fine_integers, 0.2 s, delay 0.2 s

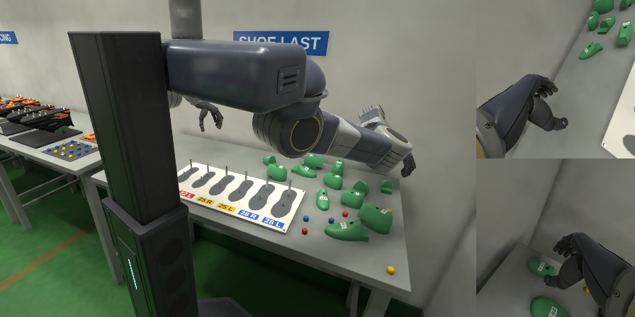R 691 -321 90, 15 4 -99, 25 -97 0, 58, tips 15 11 124, 21 83 125, 4 84 125, -12 84 122, -27 86 109. L 423 378 157, 0 0 -100, -94 34 0, 64, tips 15 -8 124, 21 -87 126, 4 -86 125, -12 -87 122, -28 -89 109. Base. Camera -311 -438 545, 67 59 -45, 66 -75 0
69133,-32103,9009,-30874,-3867,-2380,5764,1514,1077,12417,2099,8329,12548,401,8353,12490,-1243,8397,12171,-2728,8579,10915,42279,37775,15714,18053,-25685,48,6395,1517,-750,12440,2093,-8651,12553,416,-8639,12530,-1237,-8732,12158,-2754,-8883,10900,0,0,0

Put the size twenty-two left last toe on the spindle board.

69069,-32001,5045,-30833,-3850,-2435,5799,1525,1052,12418,2095,8358,12569,404,8358,12486,-1246,8443,12169,-2717,8577,10905,42276,37767,15715,18050,-25684,52,6417,1526,-730,12439,2090,-8651,12505,414,-8656,12533,-1239,-8714,12157,-2716,-8968,10905,-20,-2,1
